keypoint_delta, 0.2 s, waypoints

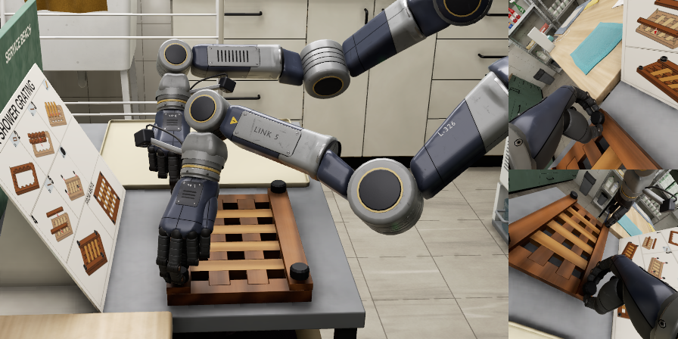R -127 614 1303, 0 100 0, 2 0 -100, 27, tips 15 24 124, 24 66 125, 7 67 125, -10 40 66, -21 40 59. L -102 611 1002, 0 100 0, 26 0 97, 25, tips 15 -27 124, 24 -68 125, 6 -66 125, -10 -40 66, -21 -39 59. Base. Camera 1545, 1 41 91, 100 -2 0

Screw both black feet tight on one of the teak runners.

R500500501502500483498500516t501508499i499499500m500498500r500501498l500500499 L500501500500499495499499505t500496499i500501500m500501499r500501499l500500499 B500500500
